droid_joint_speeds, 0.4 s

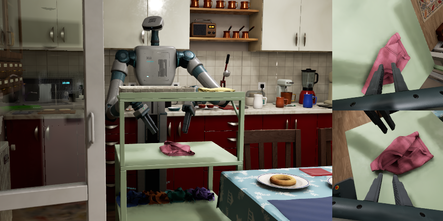R joints 24 15 -17 103 -129 98 -25, 583 -91 908, 10 55 -83, 86 -47 -20, 30. L joints 43 29 -55 104 43 -77 116, 653 81 918, 38 -30 -88, 76 -43 48, 23. Torso joints 835. Base. Camera 2793 -467 1301, -97 20 -12, 20 98 1

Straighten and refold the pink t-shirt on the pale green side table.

[-0.03, 0.03, 0.01, -0.10, 0.15, 0.00, 0.58, 0.77, 0.10, -0.08, -0.23, -0.08, -0.28, -0.02, -0.24, 0.82, -0.001, 0.000, 0.000, 0.000]
